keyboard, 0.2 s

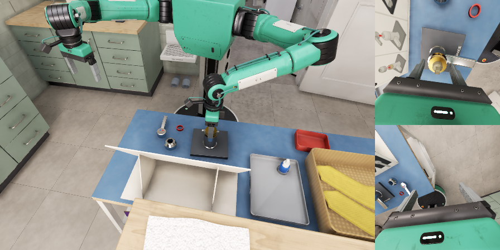R -398 458 712, 0 100 0, -90 0 44, 110. L 89 644 590, 1 100 -1, 15 0 99, 64. Camera 759, -1 72 69, 100 1 0

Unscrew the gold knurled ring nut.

L> d1 f7
